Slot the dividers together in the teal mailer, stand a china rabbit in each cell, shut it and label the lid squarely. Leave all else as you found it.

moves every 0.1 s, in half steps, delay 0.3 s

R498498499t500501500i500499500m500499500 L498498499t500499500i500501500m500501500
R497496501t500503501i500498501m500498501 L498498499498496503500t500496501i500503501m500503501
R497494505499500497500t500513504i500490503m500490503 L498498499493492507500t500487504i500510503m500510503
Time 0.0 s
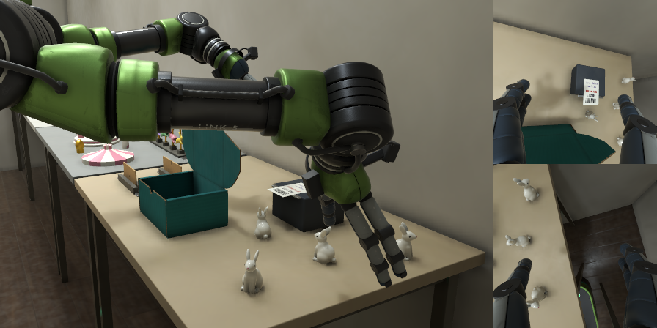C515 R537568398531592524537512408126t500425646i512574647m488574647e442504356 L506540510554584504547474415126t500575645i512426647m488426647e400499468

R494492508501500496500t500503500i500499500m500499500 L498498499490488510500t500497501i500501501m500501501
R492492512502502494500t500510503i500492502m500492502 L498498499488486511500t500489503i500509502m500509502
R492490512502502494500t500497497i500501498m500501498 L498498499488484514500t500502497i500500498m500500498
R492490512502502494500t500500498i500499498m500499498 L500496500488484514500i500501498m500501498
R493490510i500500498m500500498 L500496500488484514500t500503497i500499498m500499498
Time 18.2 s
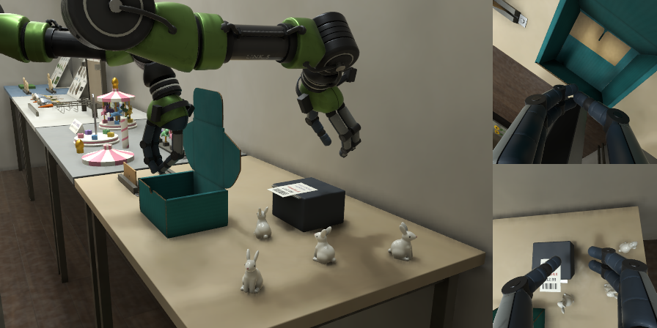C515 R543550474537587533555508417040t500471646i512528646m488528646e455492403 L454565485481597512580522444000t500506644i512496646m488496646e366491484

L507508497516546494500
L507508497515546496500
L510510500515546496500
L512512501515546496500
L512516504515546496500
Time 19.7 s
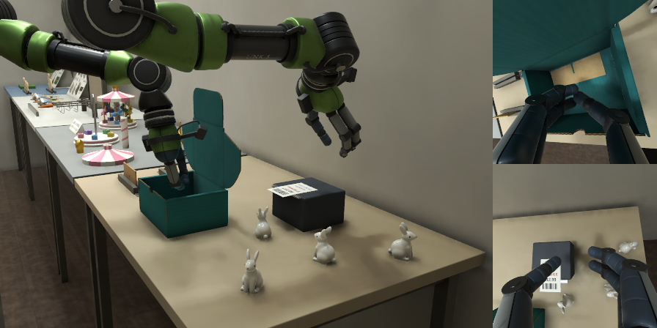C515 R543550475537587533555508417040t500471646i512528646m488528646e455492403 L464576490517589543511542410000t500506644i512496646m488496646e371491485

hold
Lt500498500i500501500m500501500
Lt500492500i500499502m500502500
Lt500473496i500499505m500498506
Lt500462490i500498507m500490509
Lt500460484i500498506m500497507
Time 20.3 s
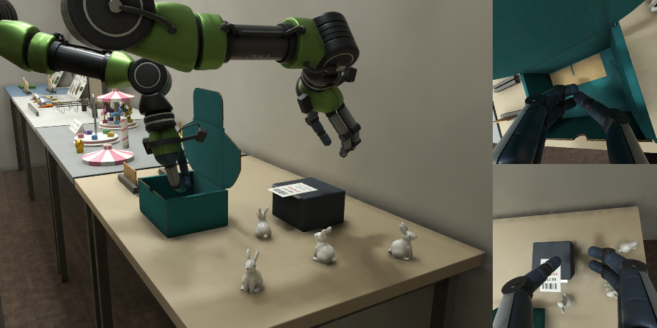C515 R543550474537587533555509417040t500471646i512528646m488528646e455492403 L464576490518588543510542410000t500506644i512496646m488496646e371491485

Lt500468483m500503502
Lt500474483i500505500m500505500
Lt500478484i500505500m500505500
Lt500480485m500505500
L502504501t500482486i500506500
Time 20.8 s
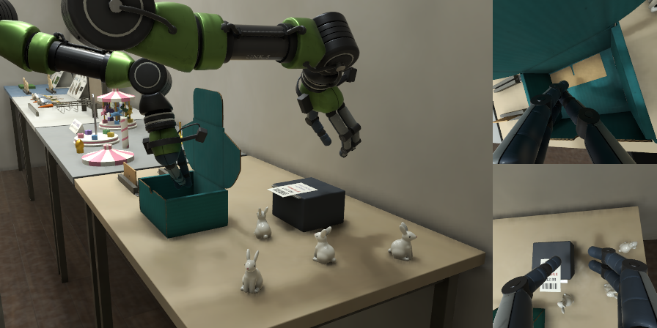C515 R543549474537587533555509417040t500471646i512528646m488528646e455492403 L464576490518588543510542410000t500481645i512480657m488480657e371491485

L508522506t500483486i500507500
L515542510i500506500m500511499
L523558513499502502500t500483485i500509499
L523562513i500512499m500511499
L518552510t500481483i500511499m500512499
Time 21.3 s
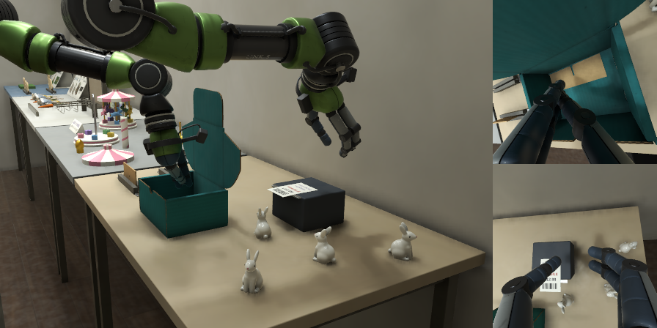C515 R543549474537587533555508417040t500471646i512528646m488528646e455492403 L465578490518588543510542410000t500478643i512476658m488475658e373491485

L508540506t500482483
L502528501i500511499
L498520499t500483484
L490512493498498503500t500484486i500510499m500510499
L485504490493496507500t500484485i500509499m500509499
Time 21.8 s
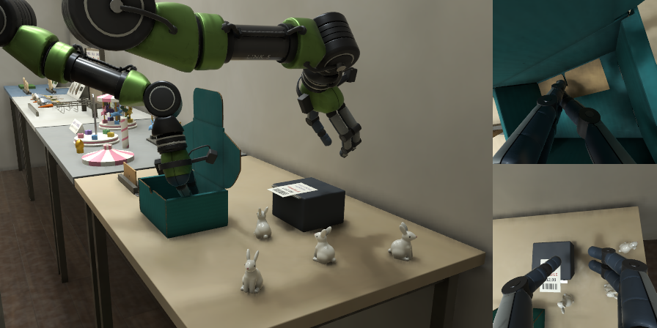C515 R543550475537587533555509417040t500471646i512528646m488528646e455492403 L469589493517589543509542410000t500480643i512478658m488478658e382492485

L480500486490494510500i500508499m500509499
L479498485489494512500
L479498485491494513500t500483484i500507499
L479498485491496513500m500508499
L480498486492496512500t500483484
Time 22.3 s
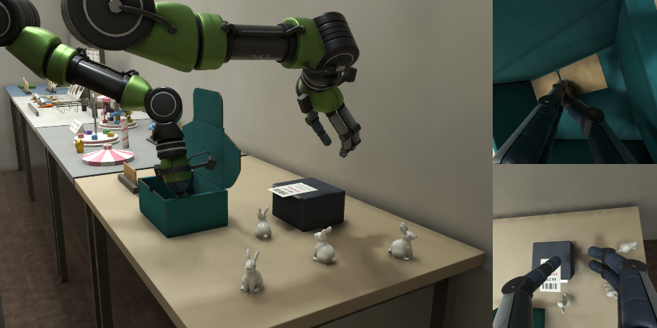C515 R543550474537587533555509417040t500471646i512528646m488528646e455492403 L467591491513591540509539408000t500482642i512480658m488479658e382492485

L482498488492496512500t500483484m500507499
Lm500506499
hold
hold
hold
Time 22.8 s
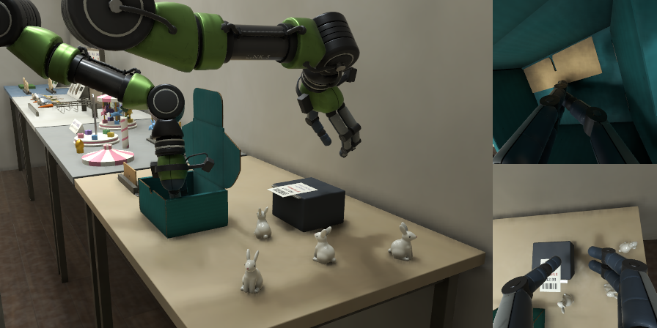C515 R543549474537587533555509417040t500471646i512528646m488528646e455492403 L462591488503594534509534406000t500483642i512481657m488480657e383492485

L501492506503500495500
L506486512507502490500
L517486517511506481500
L527492521514510476500
L529500522515512474500
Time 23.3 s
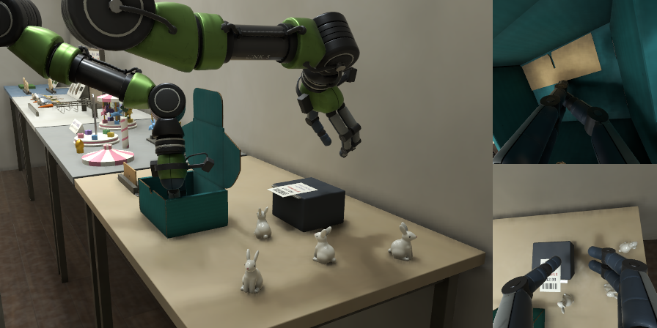C515 R543550474537587533555509417040t500471646i512528646m488528646e455492403 L463590489504594535510535407000t500484642i512481657m488481657e382492485

L525504520512510479500
L514510512509506487500
L507514505
L502512501
hold
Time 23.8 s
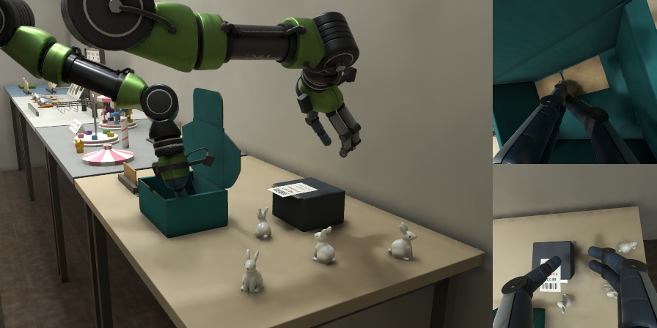C515 R543550474537587533555509417040t500471646i512528646m488528646e455492403 L468590493520588542509541409000t500484642i512481657m488481657e380492485

L498502499
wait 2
L493502495495498504500
L487500491494496508500
L479500488491494513500
L476500486490494515500
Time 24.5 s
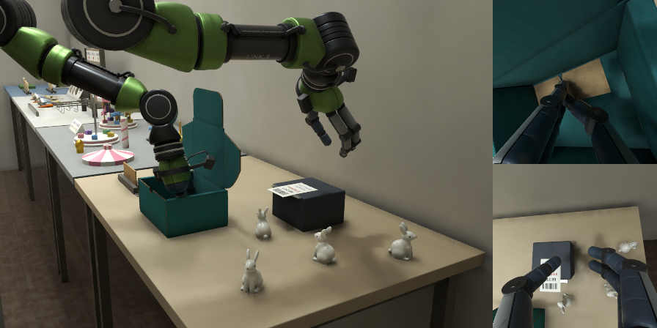C515 R543550474537587533555509417040t500471646i512528646m488528646e455492403 L469591493521588543510542410000t500484642i512481657m488481657e381492485

L476500486490494515500
L476500486490494515500
L477502487490494515500
L477502487490494515500
hold
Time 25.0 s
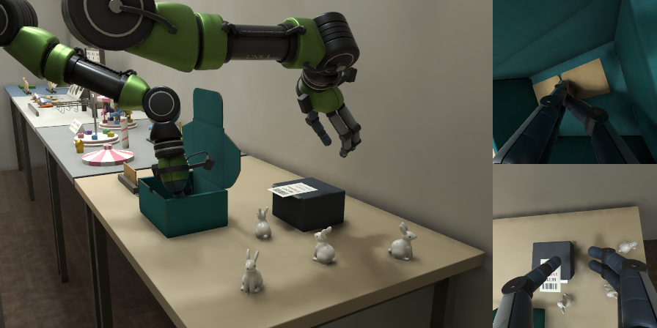C515 R543550474537587533555509417040t500471646i512528646m488528646e455492403 L465591491512591539509538408000t500484642i512481657m488480657e381492485

hold
L492502497498498503500
L494502498499498502500
hold
hold
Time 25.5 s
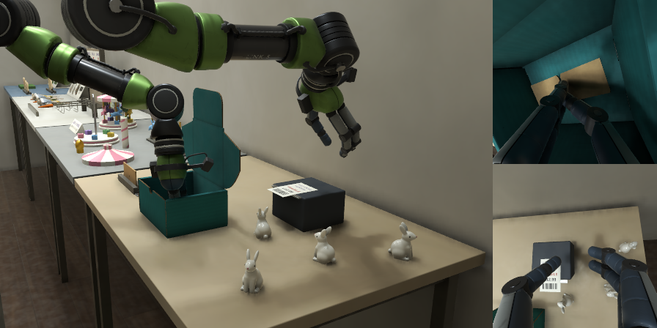C515 R543550474537587533555509417040t500471646i512528646m488528646e455492403 L462591489504594535509534407000t500484642i512481657m488480657e382492485

hold
L496492499
L496480499
L495460504
L495442507
L492422512498496499500
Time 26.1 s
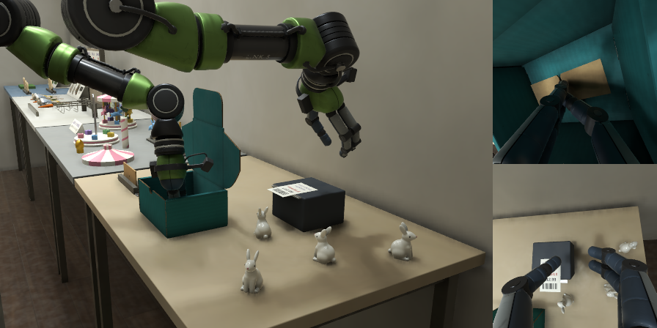C515 R543550474537587533555509417040t500471646i512528646m488528646e455492403 L462591489503594535510534407000t500484642i512482657m488481657e382492485

L489410512497492498500
L479416512493482495500
L475430512489472495500
L469448510486464493500
L467460509484462491500
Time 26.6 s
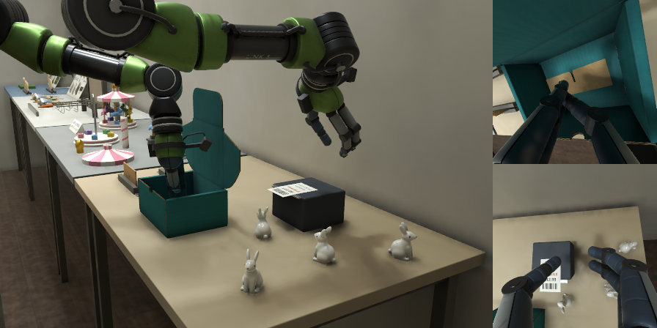C515 R543549474537587533555509417040t500471646i512528646m488528646e455492403 L461577490503594533513533406000t500484642i512482657m488481657e374491484

L467470509484460491500
L468474507484462491500
L471480507486464493500
L475484505487470494500
L483488503493480495500
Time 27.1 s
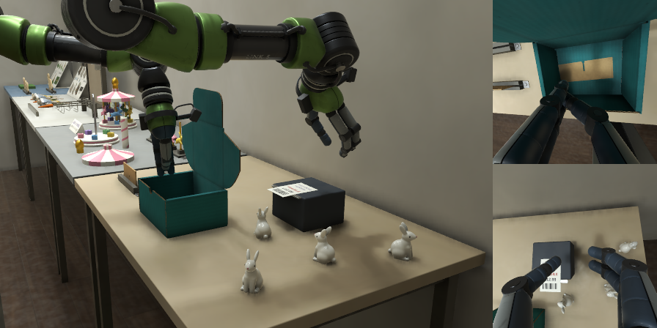C515 R543549474537587533555509417040t500471646i512528646m488528646e455492403 L455567492501597524538521410000t500484642i512482657m488481657e363490482

hold
hold
hold
hold
Lt500489490i500501500m500502500
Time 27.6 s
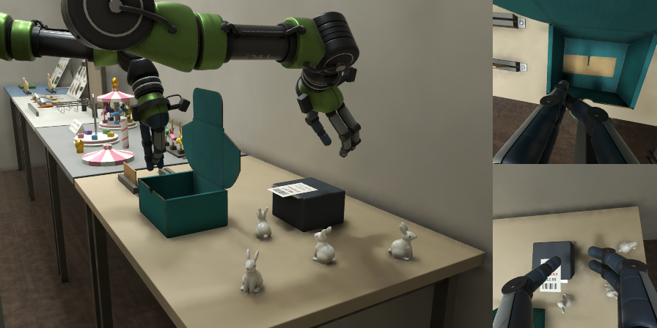C515 R543549475537587533555508417040t500471646i512528646m488528646e455492404 L451564493501598517553514416000t500484642i512482657m488481657e359489480

Lt500506500i500486501m500486501
Lt500536508i500464497m500464497
Lt500568507i500453493m500449491
Lt500581500i500452489m500455490
Lt500562494i500470492
Li500482494
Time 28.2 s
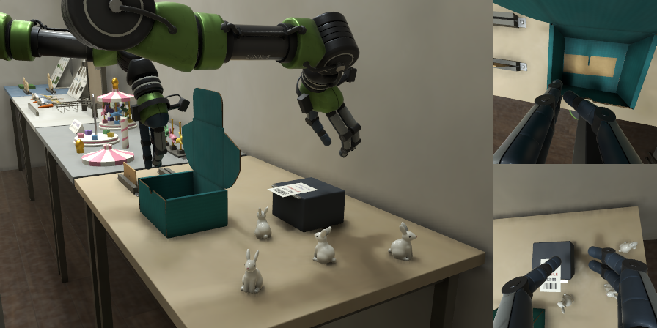C515 R543550475537587533555508417040t500471646i512528646m488528646e455492403 L451564493501598518553514416039t500514649i512458657m488457657e359489480

Li500490495m500489495
Lt500505499i500492496
R488492499497494491500 L486498503496498502500t500499500m500492496
R473480501491480477500 L464498507491492506500t500498501i500495497
R456470501484468463500 L439496511485488514500t500494501i500501498m500499497
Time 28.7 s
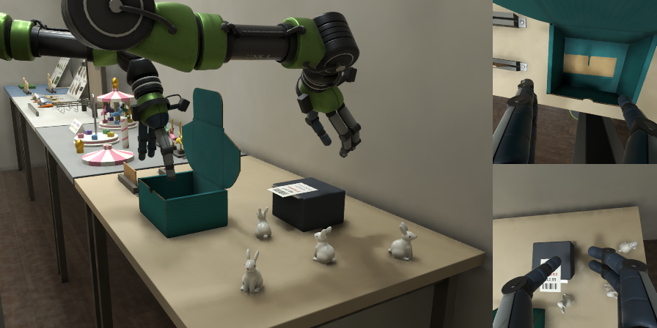C515 R543550475537587533555508417040t500471646i512528646m488528646e455492403 L451564493501598518553514416126t500576643i512430650m488432651e359489480

R445462499480460455500 L421494516480482518500
R441462498478456451500 L419492519476478520500t500494501i500501497m500501497
R441462498478454451500 L422492522475476522500t500496501i500499497
R441466498480452452500 L435490523474476521500i500501499m500501499
R441468498479450454500 L446490526474476521500t500489502i500503501m500504501
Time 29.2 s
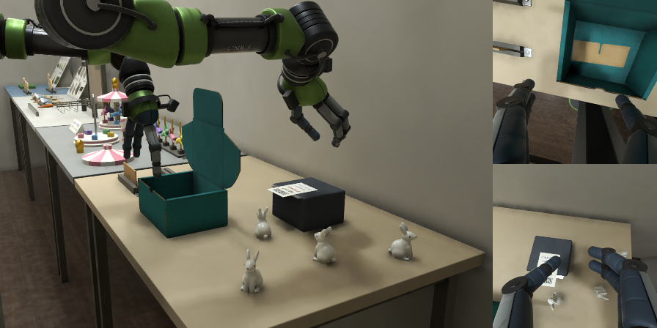C515 R535544475550580534570485431040t500471646i512528646m488528646e447491398 L439564495491599507559510420121t500570645i512432649m488432648e356488475

R440472495480450455500 L457488527472474520500t500496500i500501499m500501499
R439476494479450456500 L466488528472474520500t500496500i500502499m500502499
R437478493479448456500 L474488528473474518500t500497499i500509499m500509499
R435480492478446458500 L480488530473474518500t500497500i500501500m500501500
R434484491478446458500 L486486531473472515500t500486501i500508502m500508502
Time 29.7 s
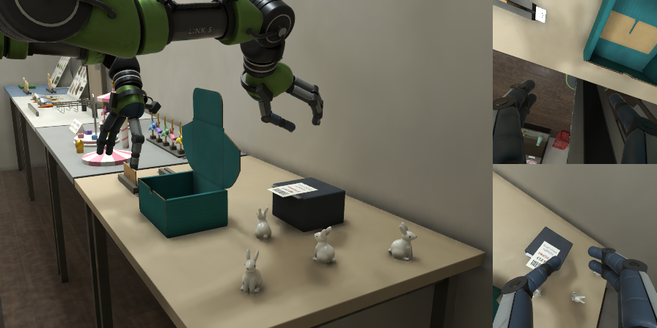C515 R523537474562566543579451463040t500471646i512528646m488528646e437489388 L428561500479596484572504431111t500562646i512434647m488434647e361488469

R434488491478446461500 L490486532473472515500t500496500i500504500m500504500
R434490491478444461500 L494488530474472513500t500497499i500510499m500510499
R435492489479444464500 L498488530474472513500t500502499i500504499m500503499
R435496489479442464500 L500488529472472512500t500489500i500504501m500503501
R433500488478442465500 L501488530472470512500t500497500i500502500m500502500
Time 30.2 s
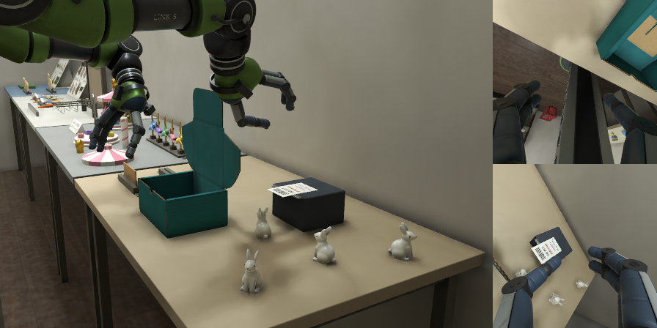C515 R510534473560556557567426502040t500471646i512528646m488528646e432484376 L425559506474588461584501446093t500554646i512444648m488444648e371490473

R432502490477442467500 L503488531473470511500t500495500i500503499m500504499
R434504491477442467500 L506488531473470511500t500498500i500499499m500499499
R435506492477442467500 L505488528473470508500t500487499i500506500m500506500
R436510490477440470500 L505488528473470508500t500497500i500503500m500503500
R438514491476440471500 L505488528474470506500t500497500i500511500m500511500
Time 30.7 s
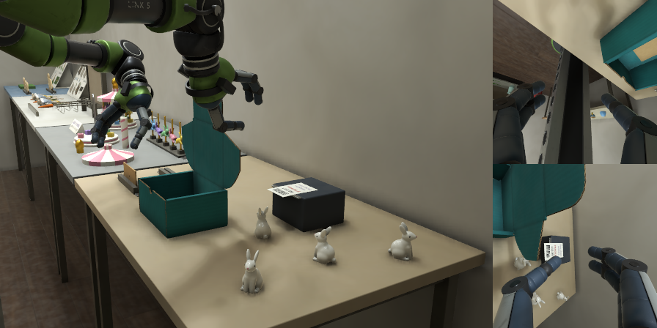C515 R496534471547553571538416538040t500471646i512528646m488528646e433480365 L426556512478576439594499465083t500548646i512448647m488448647e379492481

R438516491476440471500 L505490528473470508500t500492499i500507500m500507500
R440518495476440471500 L505490525474470506500t500497500i500502500m500502500
R442520496478440472500 L506490523474470506500t500498500i500505500m500505500
R445524499477438474500 L504492522472470505500t500499501i500505500
R447528500475438476500 L503492524472470505500t500498500
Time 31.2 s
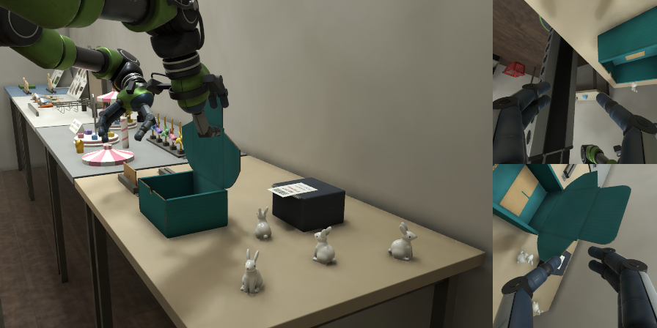C515 R482536470526558578498420560040t500471646i512528646m488528646e439478357 L427553517490561421599499486064t500538645i512457647m488456647e383492489

R450528502474438475500 L501492523473468503500t500495500i500505500m500505500
R453530504475438476500 L501492523473468503500i500505500m500505500
R457532507475438476500 L501494520473468503500t500495500i500505500m500505500
R460534509475438476500 L499494519472470502500i500505500m500505500
R463534511475438476500 L498494518472470502500t500495500i500505500m500505500
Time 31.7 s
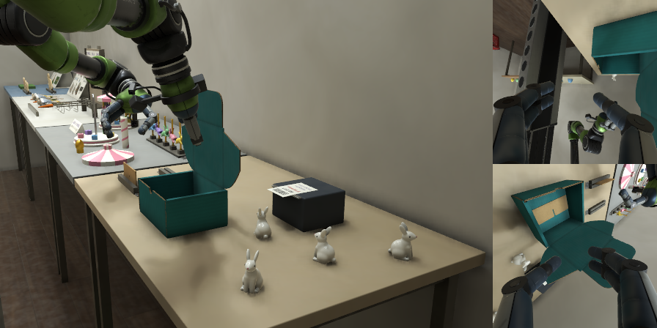C515 R471542470503568573456435563040t500471646i512528646m488528646e449479357 L428551522507544410600502509055t500535646i512463647m488462647e384491495

R469536513475438476500 L499494516473470501500t500496500i500505500m500505500
R474536516475438476500 L499494516473468501500t500495500i500506500m500506500
R479538520474438477500 L497494515473468501500t500496500i500506500m500506500
R482538522474438477500 L495494514473468501500t500495500i500506500m500506500
R489540524475438476500 L495494514472470498500t500495500i500506500m500506500
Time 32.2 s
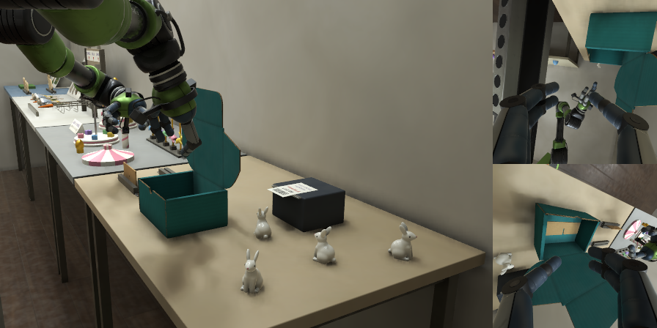C515 R464550472487581557422456544040t500471646i512528646m488528646e455483363 L429550526527525407595507530042t500529646i512470647m488469647e384491500

R492540526475438476500 L495494514473472496500t500495500i500506500m500506500
R498540528475438476500 L496496512475474497500t500496500i500506500m500506500
R502538528475438476500 L496496509481478499500t500495499i500504499m500504499
R508536530477438474500 Lt500487496i500510497m500510497
R511534530478438475500 L500498500496494499500t500499500i500501500m500502500
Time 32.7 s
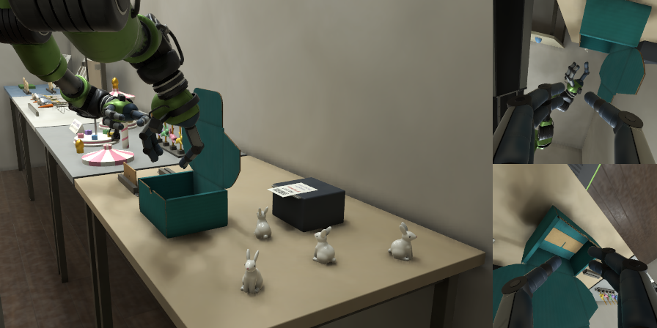C515 R461559477481592533403476510040t500471646i512528646m488528646e456488376 L429548529547507412587514547026t500522646i512478647m488478647e382490501

R512530528479438474500 L499498497
R512526525479442474500t500499500i500501500m500501500 Lt500506502
R511520520483448476500
R510522514486454478500 Lm500499500
R509530508488462482500
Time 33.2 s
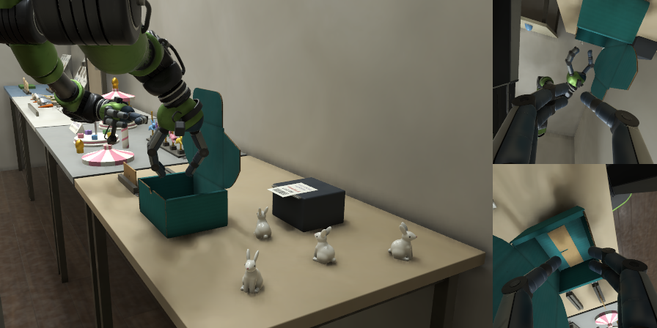C515 R463566483489599510405493469040t500471646i512528646m488528646e456490388 L429548530552502415584517552020t500519645i512482647m488482647e382490501

R512546508492474487500
R512564508
R513572506499494497500
R509568504
R504550501
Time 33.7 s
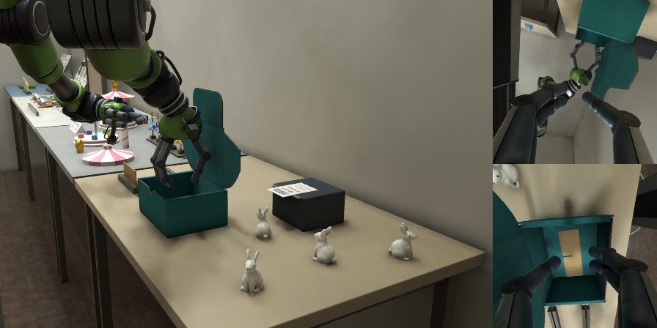C515 R466574486500600500415500447041t500470646i512528646m488528646e456491395 L429548530552502415584517552021t500520645i512481647m488481647e382490501

R501528498
hold
R499502497
hold
hold
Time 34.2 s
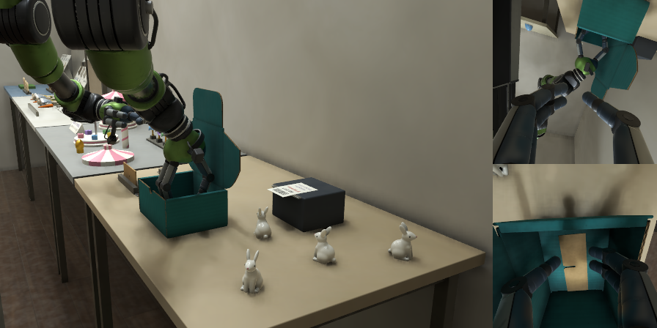C515 R467584487500600500416500446041t500470646i512528646m488528646e456492399 L429548530552502415584517552021t500520645i512481647m488481647e382490501

hold
hold
L501500498
hold
hold
L499498497
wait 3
R499516497
R499530497
R501540498
R501538498
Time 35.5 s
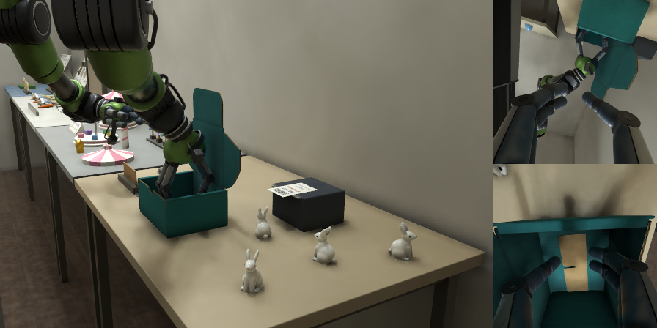C515 R467584487500600500416500446041t500470646i512528646m488528646e456492399 L429548530552502415584517552021t500520645i512481647m488481647e382490501

R501532498
R499524497
R499514497
hold
hold
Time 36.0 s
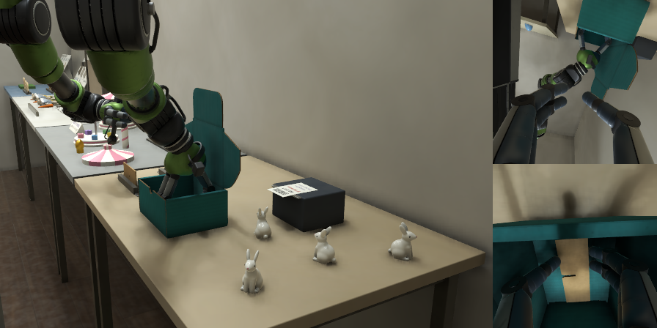C515 R467592486500600500416500446041t500470646i512528646m488528646e456492403 L429548530552502415584517552021t500520645i512481647m488481647e382490501

hold
Rt500505500i500496500m500496500
hold
hold
Rt500505500i500501500m500501500
Rt500505500
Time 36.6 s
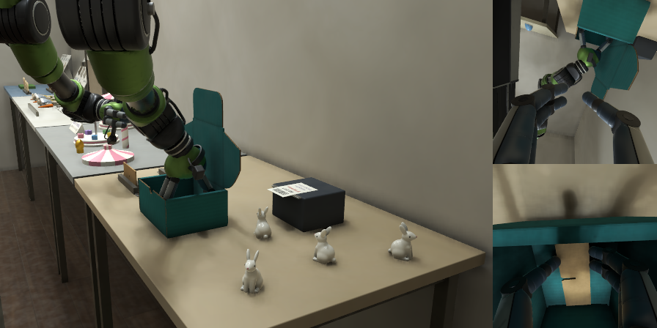C515 R467592487500600500416500446040t500471645i512528646m488528646e456492403 L429548530552502415584517552021t500520645i512481647m488481647e382490501

hold
Rt500506499
hold
Rt500505500
Rt500504500i500501500m500501500
hold
Rt500504500
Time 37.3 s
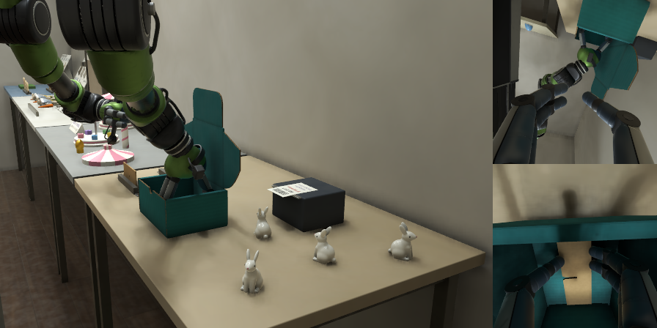C515 R468592487501600501416501446035t500476645i512529646m488529646e456492403 L429548530552502415584517552021t500520645i512481647m488481647e382490501

Rt500501500
Rt500502500i500498500m500498500
Rt500504499i500496500m500496500
hold
R499504494
R500498493
R500492493
R500486493
R501480496
R502476494
R503474492
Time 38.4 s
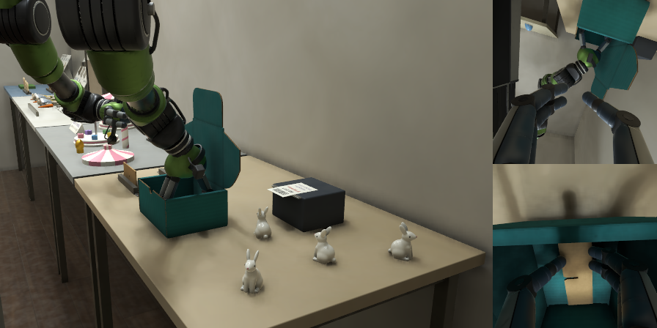C515 R468591486500600500416500446032t500479645i512528646m488528647e456492402 L429548530552502415584517552021t500520645i512481647m488481647e382490501

R502474494
R501478496
hold
hold
hold
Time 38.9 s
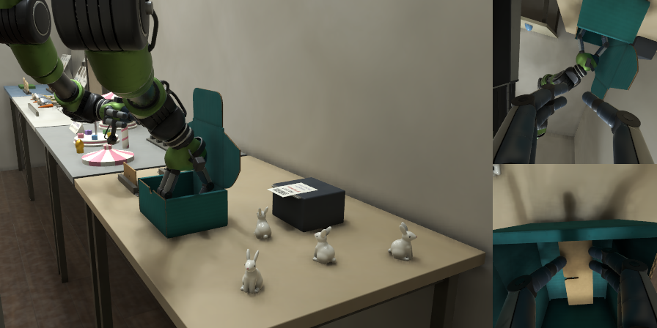C515 R468586486500600500416500446032t500479645i512528647m488528647e456492399 L429548530552502415584517552021t500520645i512481647m488481647e382490501

R499498497
hold
R499496497
R498480496
R496460495
R493442495
R490434493
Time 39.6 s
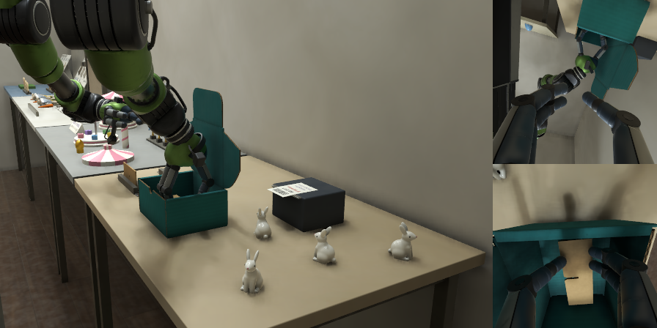C515 R468585485500600500416500446032t500479645i512528647m488528647e456492398 L429548530552502415584517552021t500520645i512481647m488481647e382490501

R484428489
R476424486
R472428488498496492500
R473438493498490482500
R474448502499482470500
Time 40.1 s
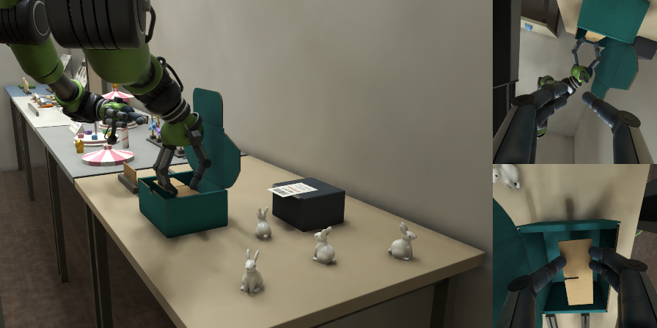C515 R465571484500600500416500446032t500479645i512528647m488528647e457491392 L429548530552502415584517552021t500520645i512481647m488481647e382490501

R476456510499478463500
R475462515498476460500
R477466516500476458500
R478468514500474458500
R481468514501474460500
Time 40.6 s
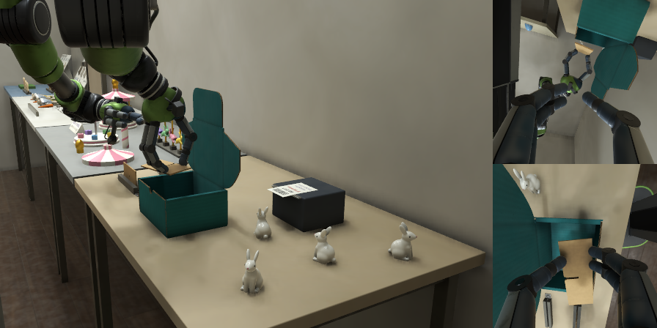C515 R461560485520598501424516436032t500479645i512528647m488528647e459491392 L429548530552502415584517552021t500520645i512481647m488481647e382490501

R481470514501472460500
R481474514501474460500
R482476512501474460500
R485478511501474460500
R485480511501472460500
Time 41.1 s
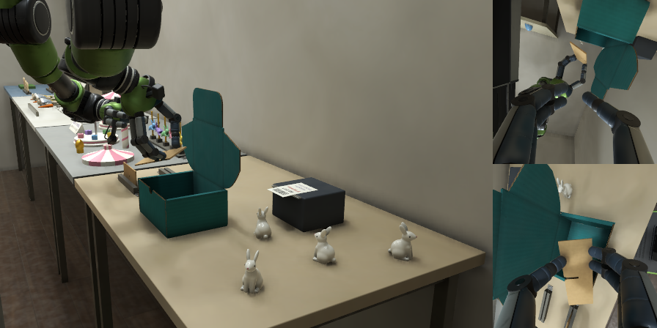C515 R457554488547588507446536424032t500479645i512528647m488528647e460491396 L429548530552502415584517552021t500520645i512481647m488481647e382490501

R485480511503472461500
R486482510503472461500
R488484511503474461500 L502498494
R489484509504474459500 L512496486
R489486509504474459500 L525492474498500499500
